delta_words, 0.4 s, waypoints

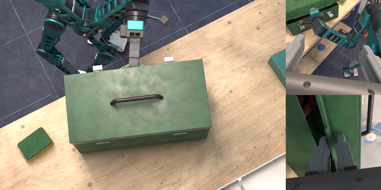R -88 1298 535, -7 28 -96, 3 -96 -29, 16. L -46 1007 969, -32 54 -78, -87 16 47, 94. Camera 1463, -4 95 32, 100 5 0

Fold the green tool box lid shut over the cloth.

R down 33 away 5 tipnear 4 close 1 L right 0
